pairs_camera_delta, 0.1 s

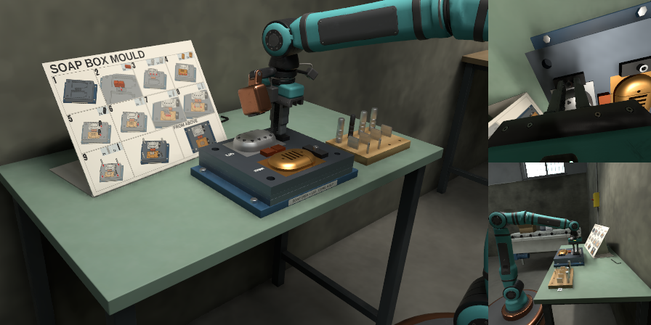R 86 -86 1193, -4 90 42, 63 35 -69, 17. Camera 1332, 3 -91 -42

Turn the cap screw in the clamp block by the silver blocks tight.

position x=+0 y=+0 z=-1 rotation rx=+0.0 ry=-0.9 rz=-0.5 grip=-17
